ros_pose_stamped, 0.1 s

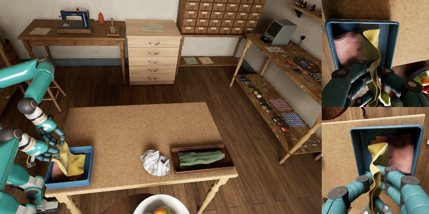R 403 -63 189, 34 17 -92, -94 1 -35, 0, tips 0 -7 146, 12 6 148, -12 5 147. L 408 15 190, 34 -19 -92, 94 0 35, 0, tips 0 7 146, 12 -4 147, -12 -5 148. Base. Camera 770 -598 1000, 15 71 -69, 99 -14 7
right_pose: {position: {x: 0.4032, y: -0.0632, z: 0.1890}, orientation: {x: -0.700, y: 0.686, z: -0.064, w: 0.186}}
right_gripper: {position: 0.0000}
right_thumb: {thumb_x: 0.0000, thumb_y: -0.0072, thumb_z: 0.1463}
right_index: {index_x: 0.0115, index_y: 0.0058, index_z: 0.1479}
right_middle: {middle_x: -0.0115, middle_y: 0.0046, middle_z: 0.1467}
left_pose: {position: {x: 0.4083, y: 0.0154, z: 0.1896}, orientation: {x: 0.705, y: 0.680, z: 0.057, w: 0.191}}
left_gripper: {position: 0.0000}
left_thumb: {thumb_x: 0.0000, thumb_y: 0.0066, thumb_z: 0.1463}
left_index: {index_x: 0.0115, index_y: -0.0045, index_z: 0.1474}
left_middle: {middle_x: -0.0115, middle_y: -0.0047, middle_z: 0.1478}
base: {forward: 0.0000, left: 0.0000, turn_left: 0.000}

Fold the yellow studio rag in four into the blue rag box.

right_pose: {position: {x: 0.3917, y: -0.0632, z: 0.1749}, orientation: {x: -0.702, y: 0.690, z: -0.052, w: 0.168}}
right_thumb: {thumb_x: 0.0000, thumb_y: 0.0169, thumb_z: 0.1326}
right_index: {index_x: 0.0115, index_y: -0.0135, index_z: 0.1381}
right_middle: {middle_x: -0.0115, middle_y: -0.0119, middle_z: 0.1385}
left_pose: {position: {x: 0.3979, y: 0.0164, z: 0.1755}, orientation: {x: 0.706, y: 0.684, z: 0.045, w: 0.179}}
left_gripper: {position: 0.0002}
left_thumb: {thumb_x: 0.0000, thumb_y: -0.0172, thumb_z: 0.1328}
left_index: {index_x: 0.0115, index_y: 0.0147, index_z: 0.1378}
left_middle: {middle_x: -0.0115, middle_y: 0.0138, middle_z: 0.1384}
base: {forward: 0.0000, left: -0.0001, turn_left: 0.000}
